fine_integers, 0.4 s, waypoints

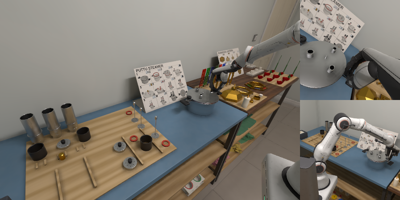R 492 -501 132, 0 2 -100, 91 -41 0, 14, tips 14 49 175, 35 81 177, 9 87 178, -14 59 80, -31 59 73. Base. Camera 383 532 571, 46 -73 -50, -84 -54 2
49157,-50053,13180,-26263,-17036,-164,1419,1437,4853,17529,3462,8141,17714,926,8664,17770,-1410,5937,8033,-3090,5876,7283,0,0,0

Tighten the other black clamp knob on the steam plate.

49153,-50093,13187,-28057,-14140,-47,95,3011,8247,16127,3084,6751,17165,797,6853,16957,-1475,6031,8004,-3081,5962,7195,-7,-4,-2
